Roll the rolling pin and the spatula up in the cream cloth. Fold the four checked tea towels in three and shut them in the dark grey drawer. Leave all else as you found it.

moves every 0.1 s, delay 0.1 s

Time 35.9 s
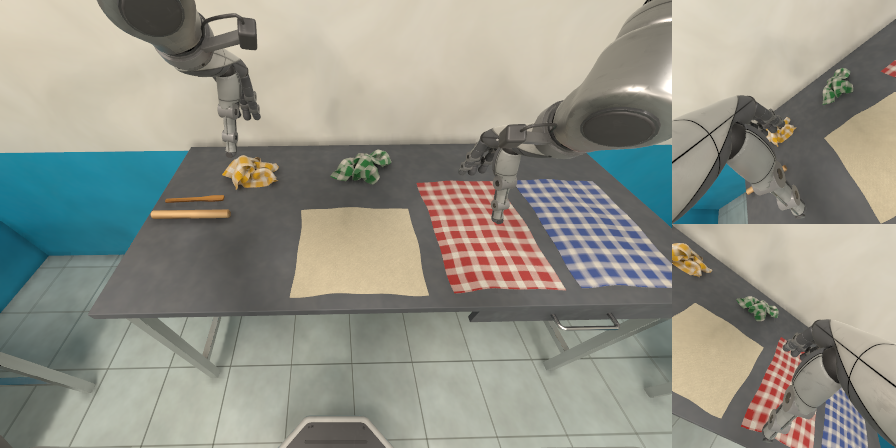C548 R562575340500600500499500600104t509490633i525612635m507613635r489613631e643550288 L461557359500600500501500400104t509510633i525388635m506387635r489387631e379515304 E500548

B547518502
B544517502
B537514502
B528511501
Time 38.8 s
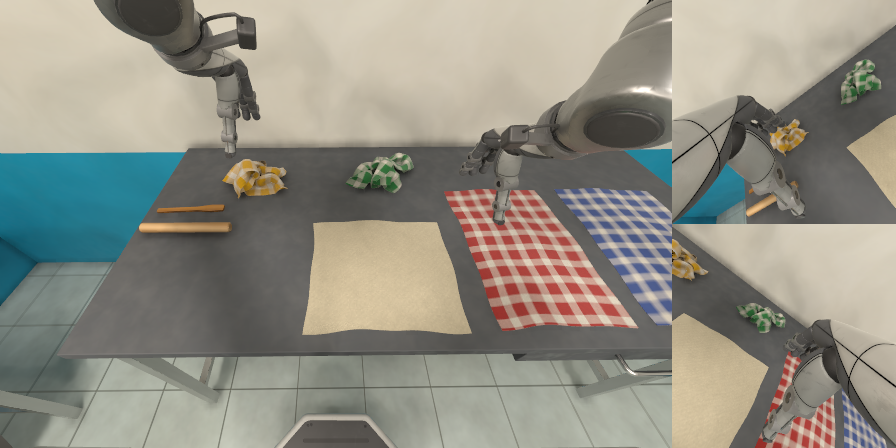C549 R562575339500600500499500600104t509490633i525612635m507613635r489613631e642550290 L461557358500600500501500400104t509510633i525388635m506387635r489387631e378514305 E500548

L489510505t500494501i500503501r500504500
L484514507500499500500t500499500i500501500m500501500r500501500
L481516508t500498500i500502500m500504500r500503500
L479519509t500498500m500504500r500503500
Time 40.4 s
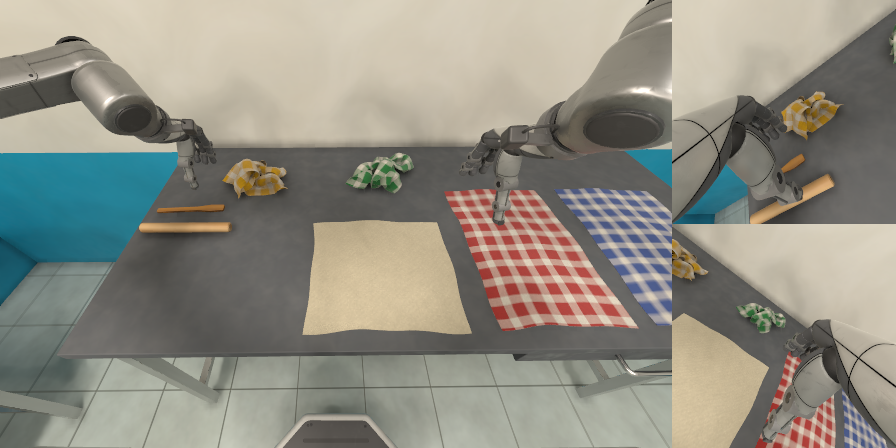C549 R562575339500600500499500600104t509490633i525612635m507613635r489613631e642550290 L421595379500600499503499400078t511495634i525399636m506403635r489402631e362534291 E500548

L470528515t501497500i500503500m500504500r500504500
L471528514501499500500t500497500i500505500
L472527513t501496500m500504500r500503500
L473525513i500504500r500503500e502512505
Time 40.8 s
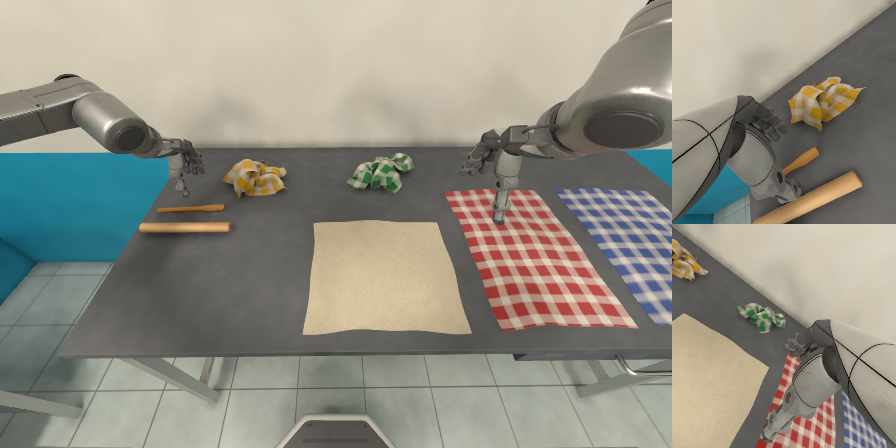C549 R562575339500600500499500600104t509490633i525612635m507613635r489613631e643550290 L408608386500600500504500400070t512492634i525404636m506407635r489407631e360540290 E500548

L475523513501499500500t501496500i500505500m500504500r500504500
L477521512
L479520510500499500500t500495500i500502500r500503500
L481517508t501481498i500509499m500506499r500503500
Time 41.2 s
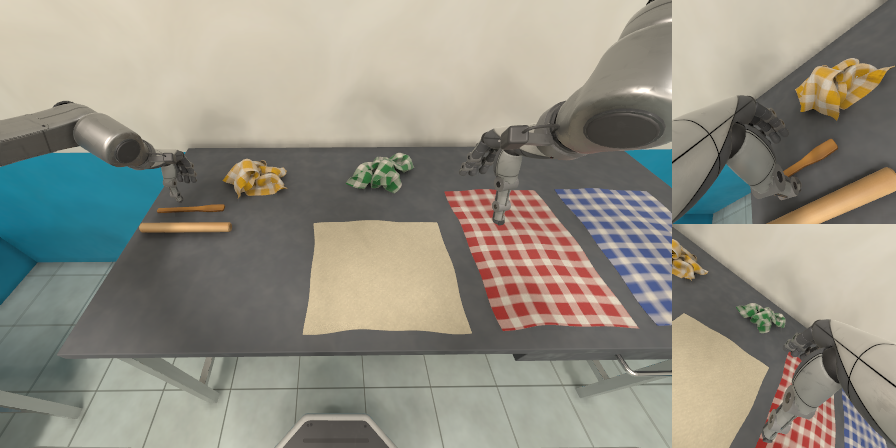C549 R562575339500600500499500600104t509490633i525612635m507613635r489613631e643550290 L397619392500600500505500400060t512487634i525411636m506412635r489411631e361545291 E500548

L484514508501499500500t500499500i500503500m500503500
L487512506t500501500m500501500r500503500
L490509505i500500501m500501500
L495504502i500502500m500501500
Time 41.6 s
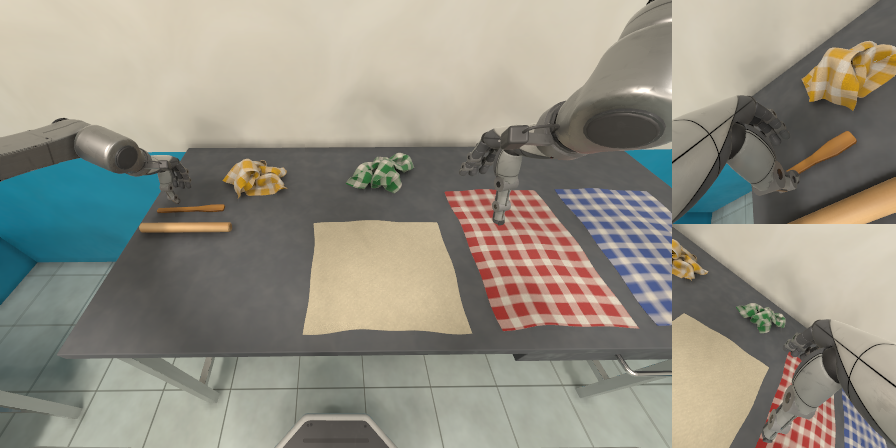C549 R562575339500600500499500600104t509490633i525612635m507613635r489613631e643550290 L389626396500600500506500400050t513481634i525415635m506415635r489414631e361550292 E500548

L499501500i500502500
hold
hold
hold
hold
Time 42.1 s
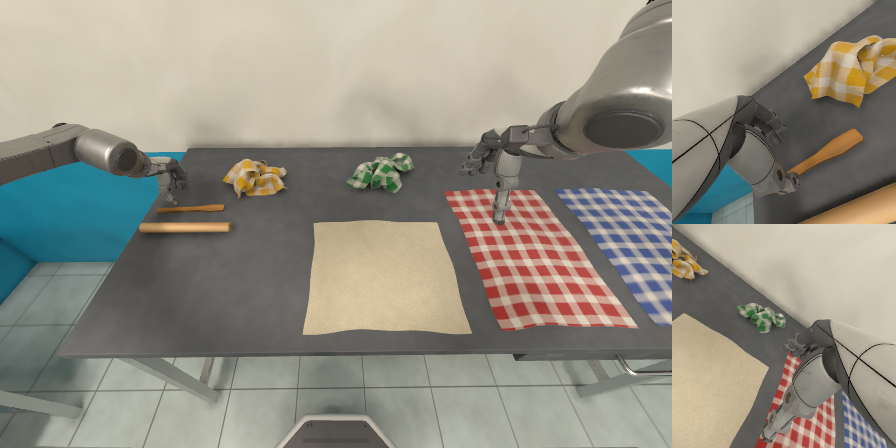C549 R562575339500600500499500600104t509490633i525612635m507613635r489613631e643550290 L388628397500600500507500400049t513482634i525417636m506416635r489415631e362551293 E500548

L501498498
hold
L501498498
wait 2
L500502499t500499500i500502500m500501500r500502500
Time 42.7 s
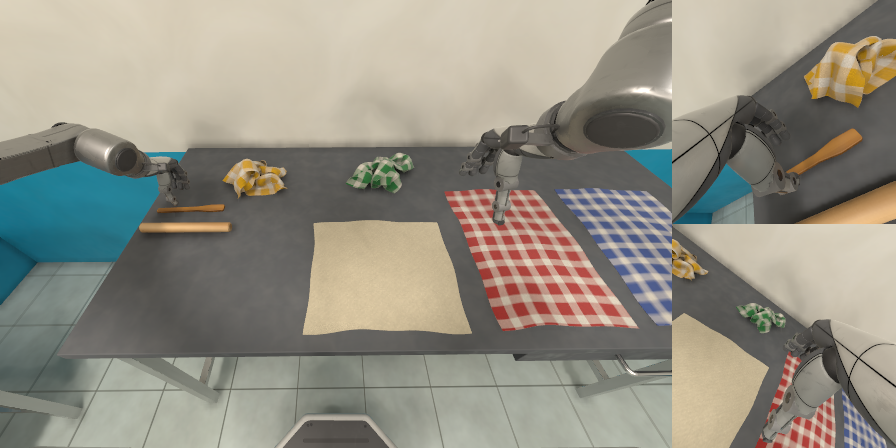C549 R562575339500600500499500600104t509490633i525612635m507613635r489613631e643550290 L388627396500600500507500400049t513482634i525417636m506416635r489415631e361550293 E500548

L501507499501500500500t500495500i500503500r500504500
L501511499t501482497i499510498m500505499
L501513499501500500500t500499500i500503500m500502500
L501514499t500501500i501501500m500504500r500503500
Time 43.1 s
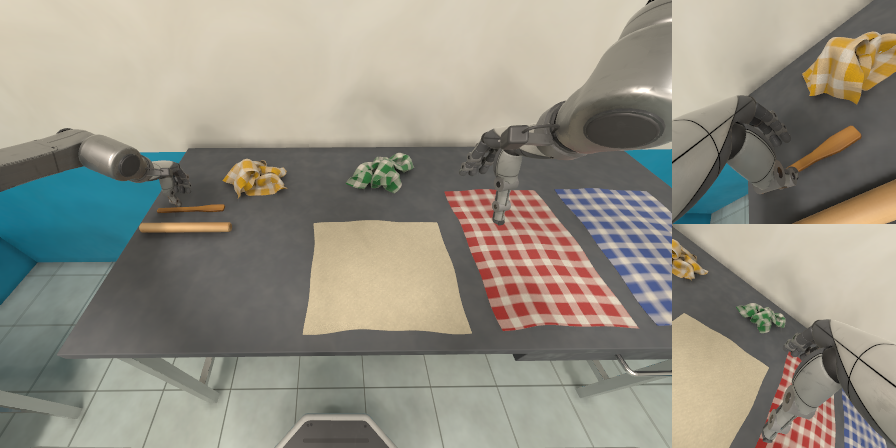C549 R562575339500600500499500600104t509490633i525612635m507613635r489613631e643550290 L388631396500600501506501400034t515471633i524424635m506419635r489419631e362552293 E500548

L501515499501499500500t499499500i500502500m500501500r500505500
L501514499502500500500t500501500i500501500m500500501r500501500
L501513499t500499501i500503501m500503501r500502500
L501511499501500500500t500499501i500502500m500504500r500503500
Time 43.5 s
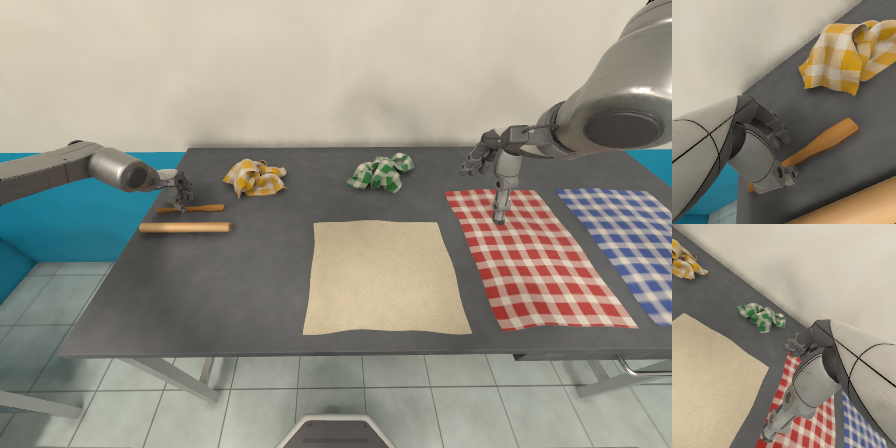C549 R562575339500600500499500600104t509490633i525612635m507613635r489613631e643550290 L388638396500600503507503400036t515474633i525424635m506420635r489422631e362555293 E500548

L501508499t500500501i500501500m500502500
L500503499t501491498i500506499m500503499
L500500499501500501500t500499500i500501500m500501500
Lt500497500i500501500m500501500
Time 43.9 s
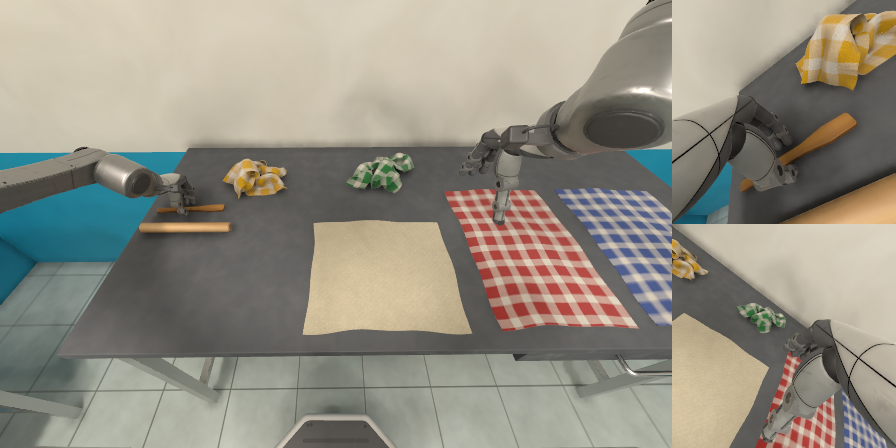C549 R562575339500600500499500600104t509490633i525612635m507613635r489613631e643550290 L388641396500600503507503400027t515470633i525429635m506425635r489426631e363558294 E500548

Lt499503501i500497500m500501500
L501499499
L501500499
L501502499
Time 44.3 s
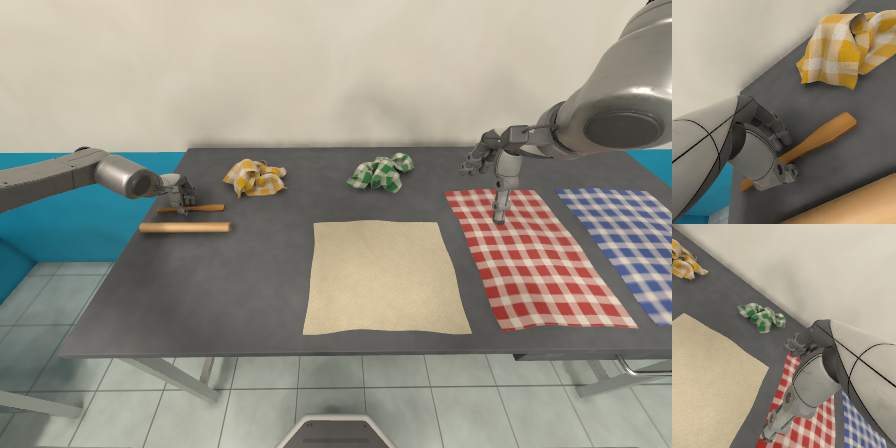C549 R562575339500600500499500600104t509490633i525612635m507613635r489613631e643550290 L389641397500600504507504400030t515472634i525426635m506426635r489426631e363557294 E500548

hold
Lt500501500
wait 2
L500501499t500497500i500502500m500503500r500503500
L500500499t501496500i500504500m500504500r500505500
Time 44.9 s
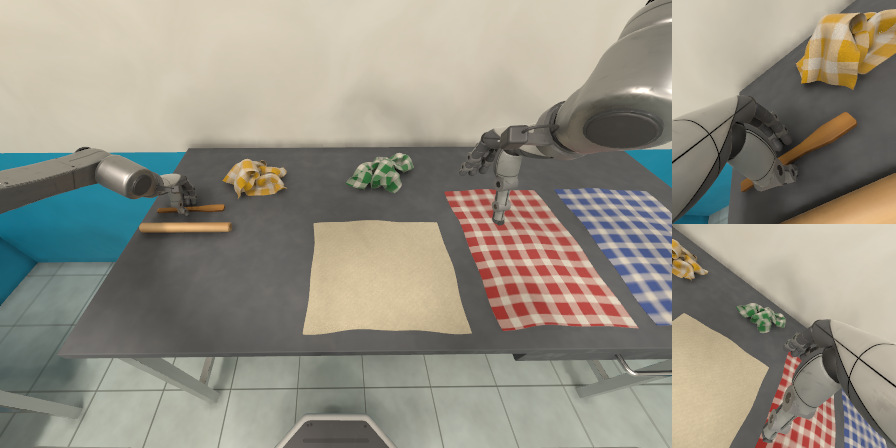C549 R562575339500600500499500600104t509490633i525612635m507613635r489613631e642550290 L388641397500600504507504400030t515472634i525426635m506426635r489426631e363558294 E500548

Lm500504500r500505500
L501499499t501496500i500504500m500504500r500505500
Lt501496500i500504500m500504500r500505500
Lt500501500i500504500m500505500r500505500
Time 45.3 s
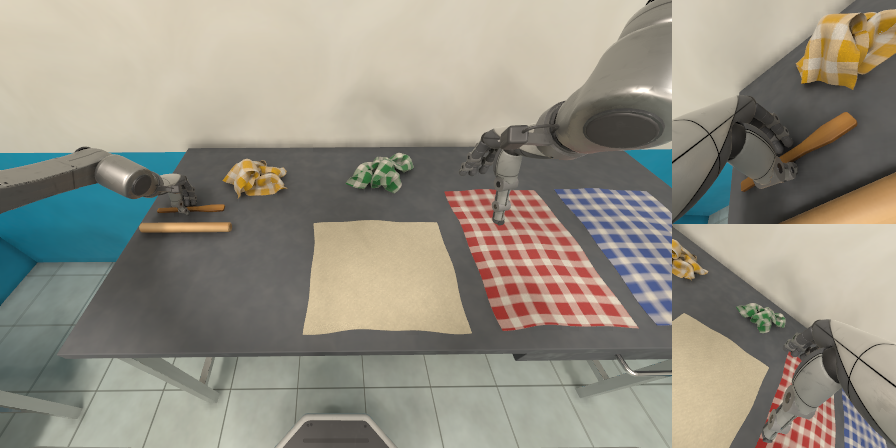C549 R562575339500600500499500600104t509490633i525612635m507613635r489613631e643550290 L389641397500600504507504400022t515469634i525430635m506431635r489432631e363557294 E500548

Lt500496499i500501500m500500499r500502500
Lt501491498i500502499m500500499
Lt501488497i499502499
Lt501490497m500502499r500502499
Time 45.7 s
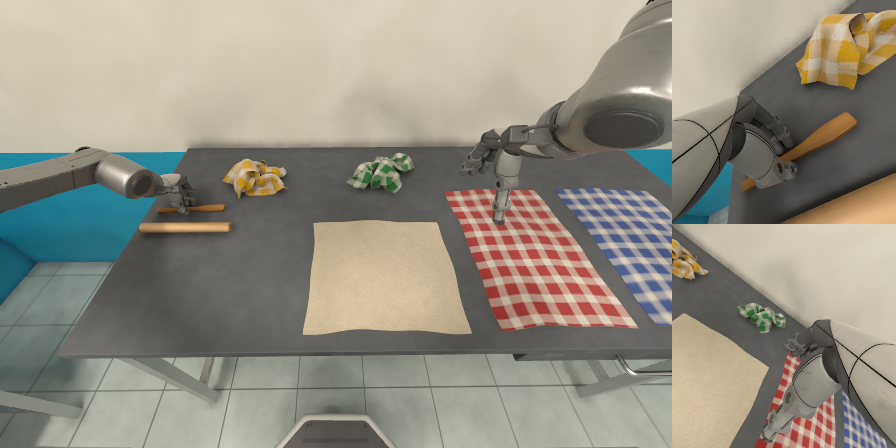C549 R562575339500600500499500600104t509490633i525612635m507613635r489613631e643550290 L389641397500600504507504400021t516468634i525431635m506431635r489435631e363557294 E500548

Lt501491497i499506498m500504499
L500500499t500491498
Lt500491498r500501500
Lt500491498i500505499m500503499
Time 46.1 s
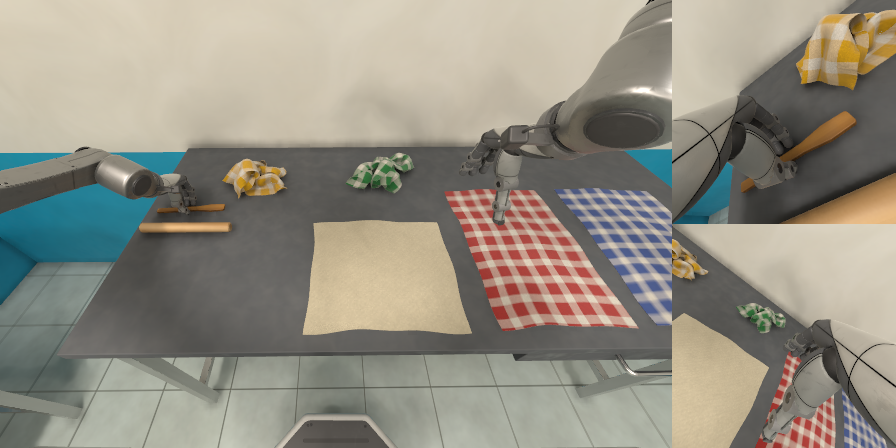C549 R562575339500600500499500600104t509490633i525612635m507613635r489613631e643550290 L389641397500600504507504400020t516467634i524431635m506432635r489436631e363557294 E500548

Lt501490497
Lt500490498
L500499499t500490498
L500497499t500490498
L501494499t500490497
L501490499t500491497
L501488498t500494499
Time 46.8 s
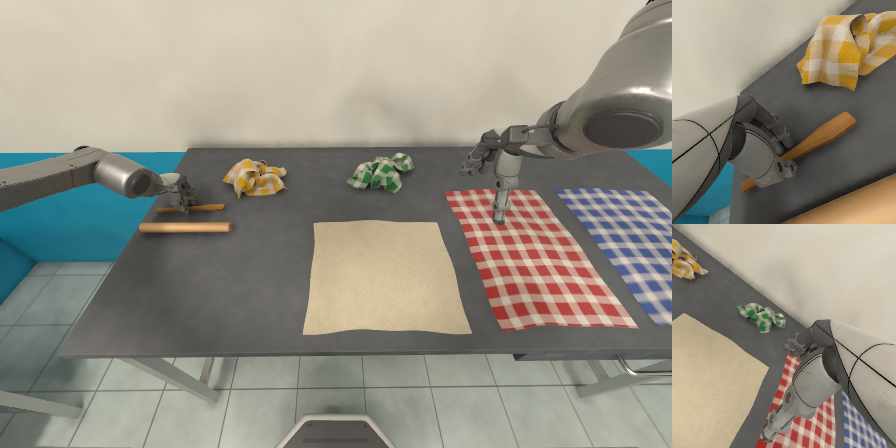C549 R562575339500600500499500600104t509490633i525612635m507613635r489613631e643550290 L389640397500600504507504400016t516465634i525433635m506432635r489436631e363557294 E500548

L502484497t500495499m500504499
L505480494t500494499i499504499
L509477492t500493498m500505499
L510475490
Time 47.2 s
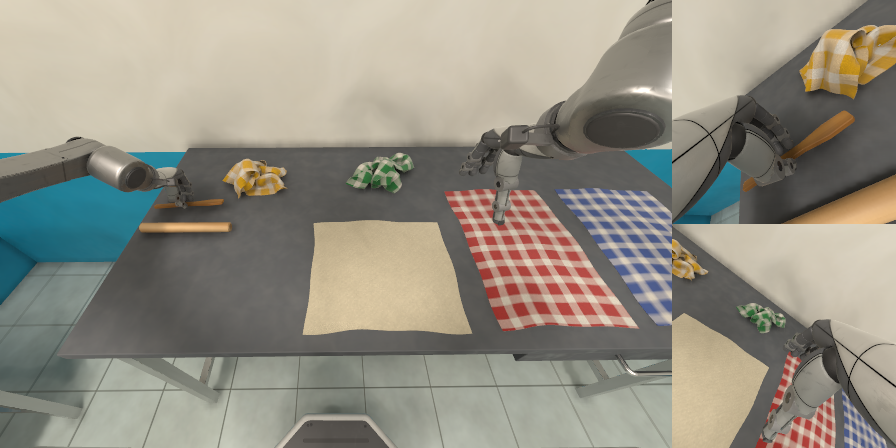C549 R562575339500600500499500600104t509490633i525612635m507613635r489613631e643550290 L390634395500600504507504400015t516463634i525433635m506432635r489436631e362553292 E500548

L510479490
L507483492t500493498i500505499m500505498
L505490496t500493498
Lt500493498m500506498
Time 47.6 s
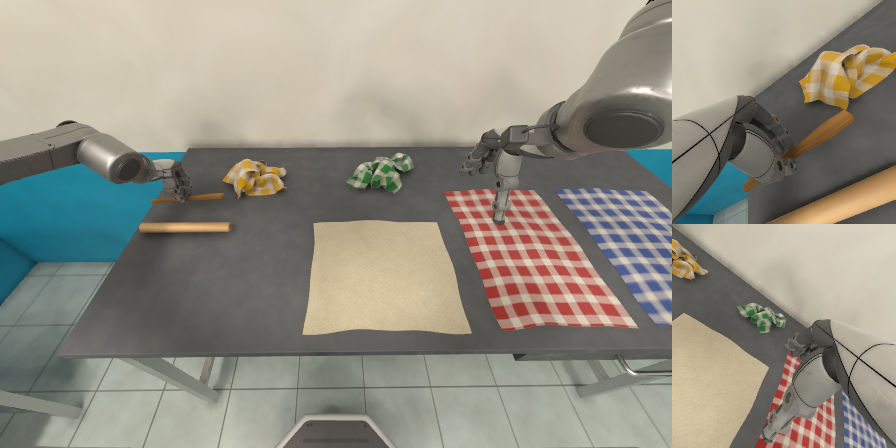C549 R562575339500600500499500600104t509490633i525612635m507613635r489613631e643550290 L393625392500600504507504400014t516463634i524434635m506432636r489436631e360548290 E500548

Lt500493498
Lt500493498
L501499498t500493498
L508499494t500493498m500506497
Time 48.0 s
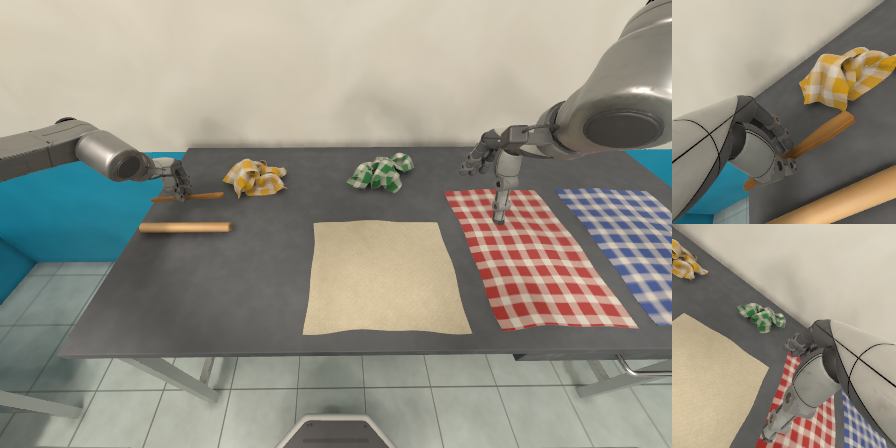C549 R562575339500600500499500600104t509490633i525612635m507613635r489613631e643550290 L394625392500600504507504400014t516463634i525434635m507433636r489436631e360548290 E500548

L516499491t500493498
L522499489500501500500t500493498
L525499487t500493498
L529499486t500493498
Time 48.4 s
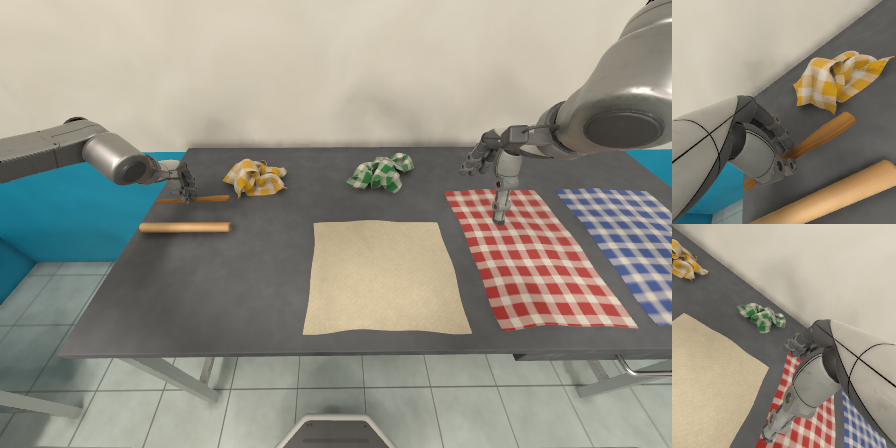C549 R562575339500600500499500600104t509490633i525612635m507613635r489613631e643550290 L399625389500600504506504400014t516463634i525434635m507433636r489436631e360547290 E500548

L531499485t500493498
L534498483t500493498i500503499e505500510
L537498482499501500500t500493498e507500511
L539499481t500493498e508503513
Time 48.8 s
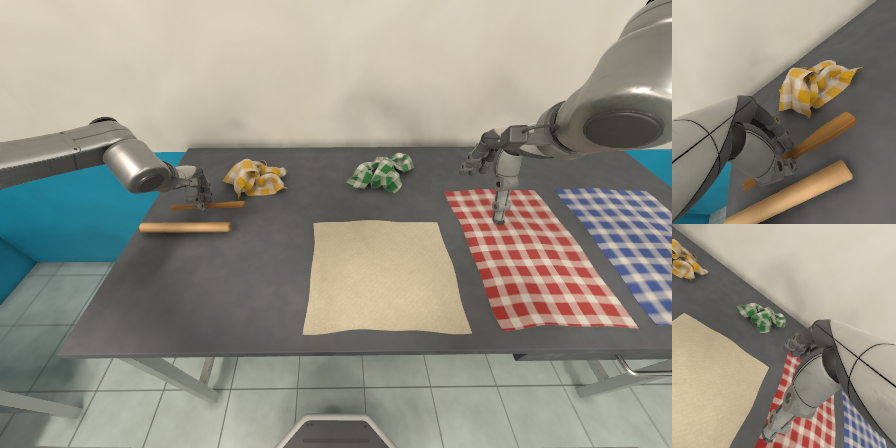C549 R562575339500600500499500600104t509490633i525612635m507613635r489613631e643550290 L412625383500600504506504400014t516463634i525434635m507433636r489436631e361547291 E500548

L541500480500501500500e509505514
L542499479
L543499478500501500500
L544500478
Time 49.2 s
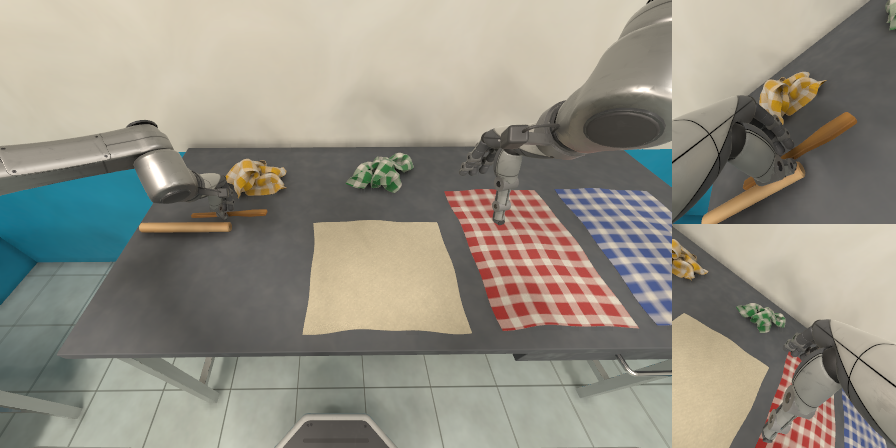C549 R562575339500600500499500600104t509490633i525612635m507613635r489613631e642550290 L430625375500600504505504400014t516464634i525434635m507433636r489436631e364548297 E500548

L545500478499501500500
L546499477
L546499477
L545499477500501500500
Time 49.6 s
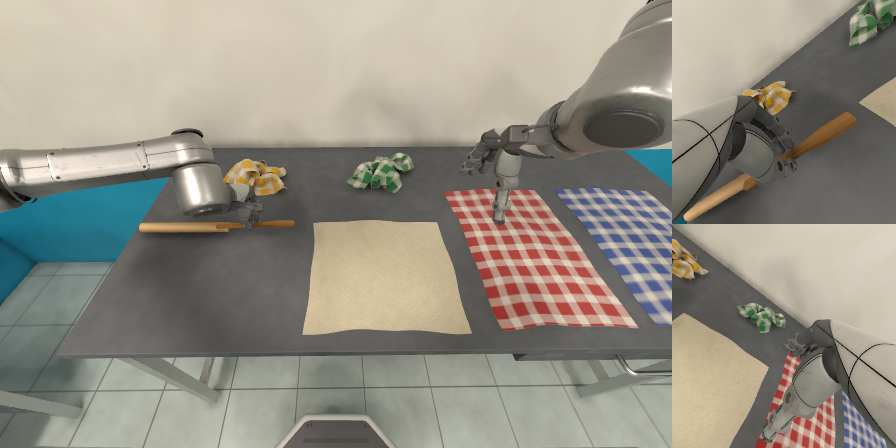C549 R562575339500600500499500600104t509490633i525612635m507613635r489613631e642550290 L449625365500600503504503400014t516464634i525434635m507433636r489436631e371552306 E500548

L545500477
L545500477
L544500478500501500500
L543500478
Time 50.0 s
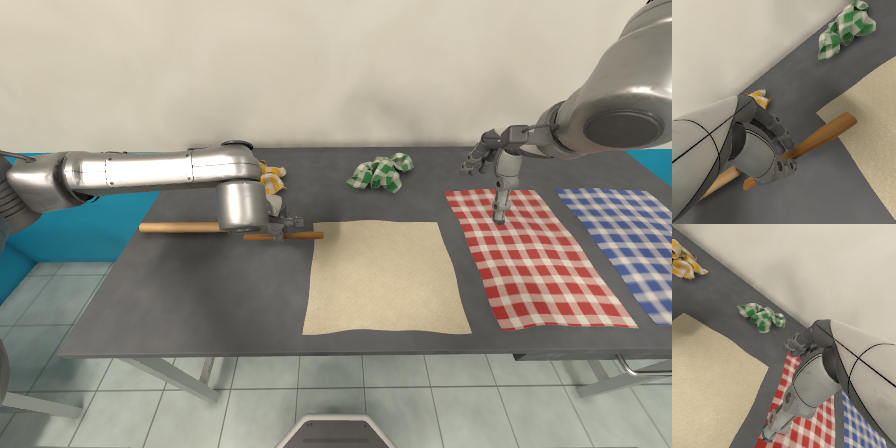C549 R562575339500600500499500600104t509490633i525612635m507613635r489613631e642550290 L469625356500600504503504400014t516464634i525434635m507433636r489436631e384558317 E500548

L542500478
L540499479500501500500
L537500480
L535500480
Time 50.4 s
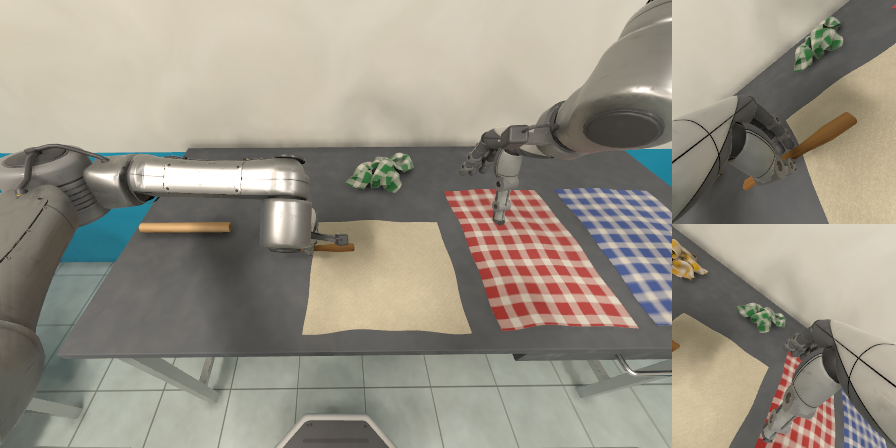C549 R562575339500600500499500600104t509490633i525612635m507613635r489613631e642550290 L487625347500600504502504400014t516464634i525434635m507433636r489436631e401563326 E500548

L534500481500501500500
L531500483
R499499499 L528500484500501499500e535492510
L526502484e537480511
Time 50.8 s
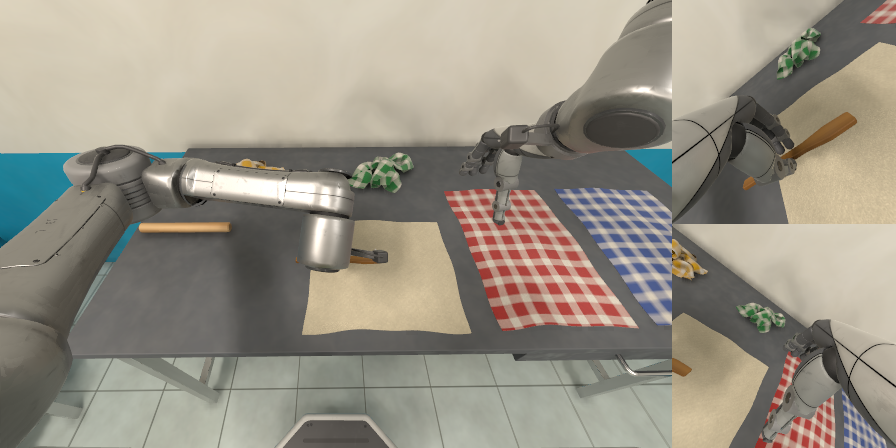C549 R562575339500600500499500600104t509490633i525612635m507613635r489613631e642550290 L502626339500600504501504400014t516464634i525434635m507433636r489436631e418566332 E500548

L525505484e536483509
L524508485e536488506
L523511486e534496503
L522514486e533504500
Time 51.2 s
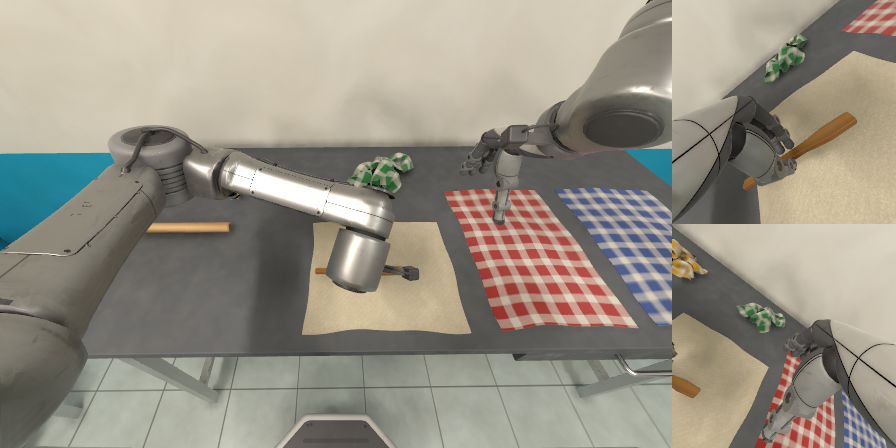C549 R562575339500600500499500600104t509490633i525612635m507613635r489613631e642550290 L513628333500600504500504400014t516464634i525434635m507433636r489436631e434560336 E500548

L521516486e532500500
L519516487e529501499
L517514489
L514511490
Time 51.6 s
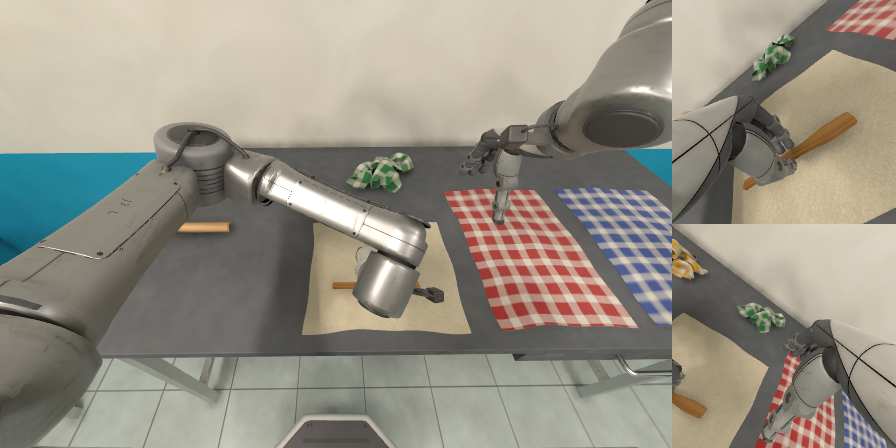C549 R562575339500600500499500600104t509490633i525612635m507613635r489613631e642550290 L523635328500600504500504400014t516463634i525434635m507433636r489436631e448560336 E500548

L510508492
L505504495
hold
hold
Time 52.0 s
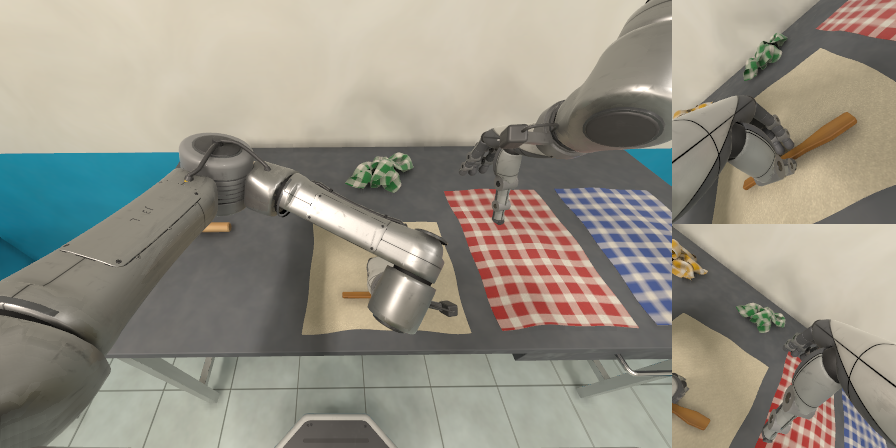C549 R562575339500600500499500600104t509490633i525612635m507613635r489613631e641550290 L528639325500600504500504400014t516464634i525434635m507433636r489436631e454563335 E500548

hold
hold
L498499500
hold
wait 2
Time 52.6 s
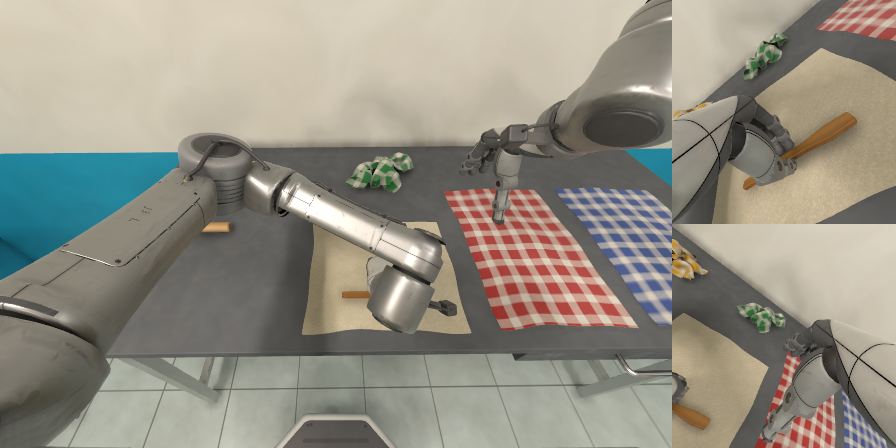C549 R562575339500600500499500600104t509490633i525612635m507613635r489613631e642550290 L527639325501600504500504400014t516464634i525434635m507433636r489436631e454563335 E500548

L499500499t501497499i500501499m499503498
Lt500499500i500499500m500501500
L499500499t500501500m500499500r500499500
hold
Lt500501500i500499500m500499500r500498500
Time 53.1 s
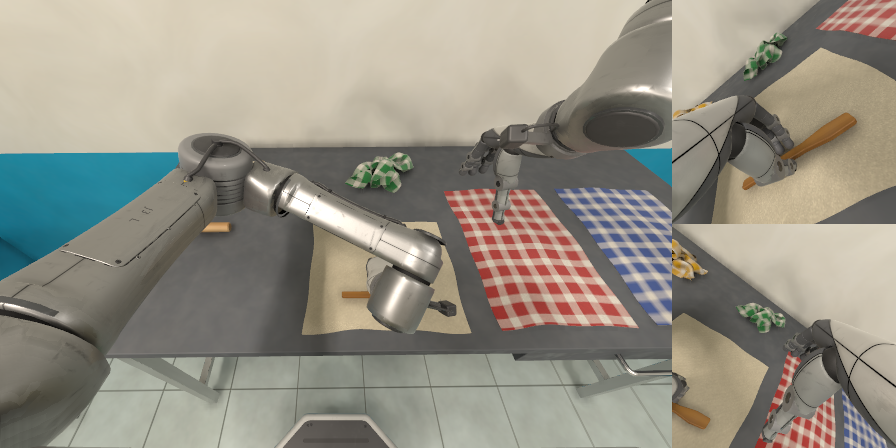C549 R562575339500600500499500600104t509490633i525612635m507613635r489613631e642550290 L527639325501600504500504400016t516464634i525433635m507432636r489436631e454563335 E500548

Lt500501500i500498500m500498500r500498500
Lt499505500i500495500m500494500r500494500
Lt499506500i500494500r500492500
Lt499505500
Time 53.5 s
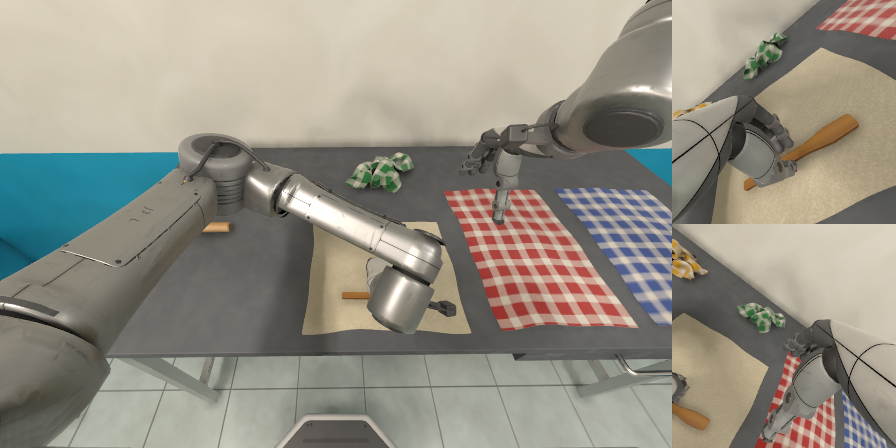C549 R562575339500600500499500600104t509490633i525612635m507613635r489613631e642550290 L527639325501600504500504400020t516467634i525431635m507429636r489433631e454563335 E500548

hold
L499498499t500502500
L498489499m500501499
L498480499e501480503
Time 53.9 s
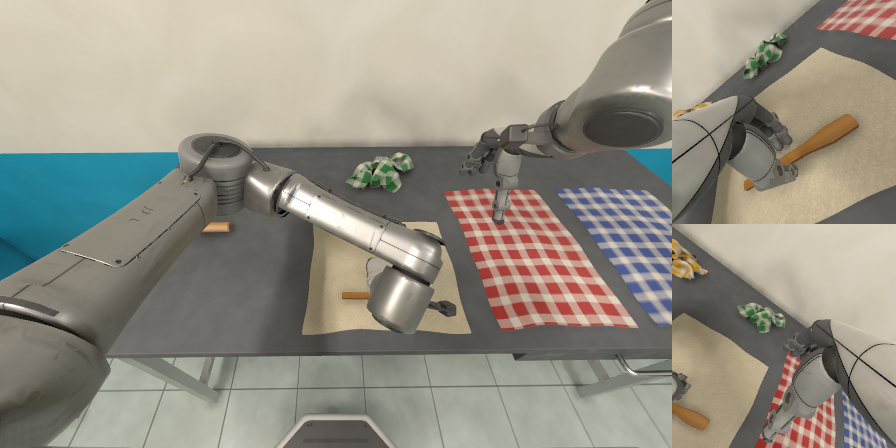C549 R562575339500600500499500600104t509490633i525612635m507613635r489613631e642550290 L527639325501600504500504400029t515471634i525427635m507426636r489426631e454563335 E500548

L497476499e504470503
L497478499i500499500m500499500r500499500e500475503
L495484500
L491490501t500502500i500498500m500498500r500498500
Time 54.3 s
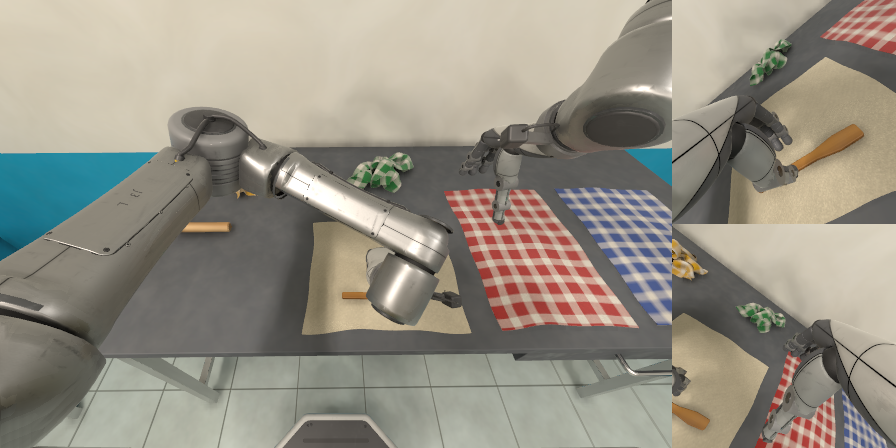C549 R562575339500600500499500600104t509490633i525612635m507613635r489613631e642550290 L526630325501600504500504400030t515472634i525426635m507426635r489426631e454553336 E500548

L486494502
L482495504r500498500
L477495506m500499500
L473495507t500501500i500499500m500499500
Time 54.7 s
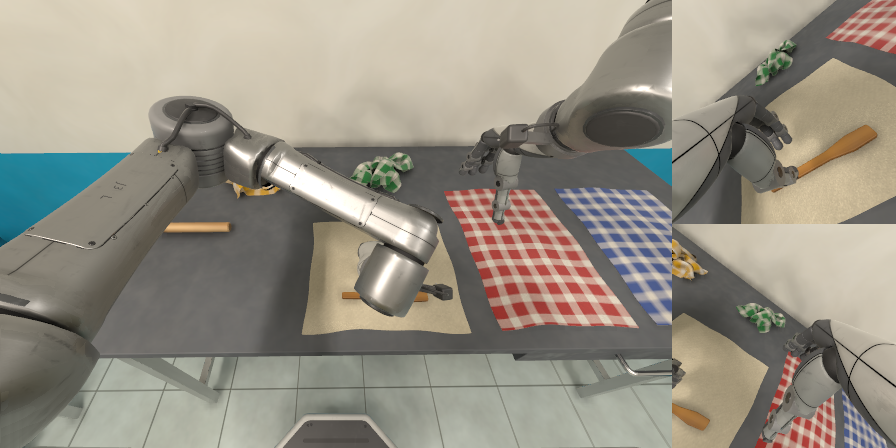C549 R562575339500600500499500600104t509490633i525612635m507613635r489613631e642550290 L521627326501600504500504400033t515474634i525424635m507425635r489424631e449550337 E500548

L469495509
L466496510500499501500t500502500i500498500m500498500r500499500
L463496511
L460496512t500502500r500498500
